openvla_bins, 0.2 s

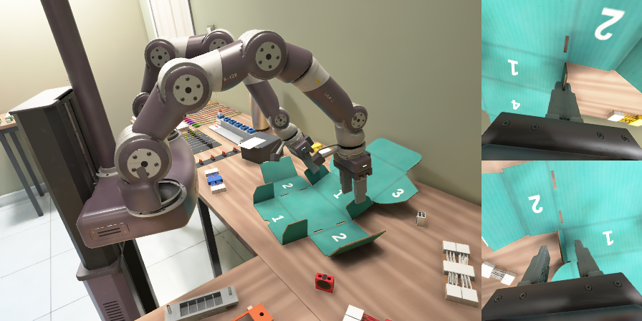R 305 88 845, 21 87 46, -32 -38 87, 45. L 248 27 1058, 59 72 36, -24 -27 93, 3. Base. Camera 1461, -13 -89 -44

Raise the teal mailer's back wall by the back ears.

130 142 134 128 128 128 123 122 129 126 137 137 106 0 128 128 128
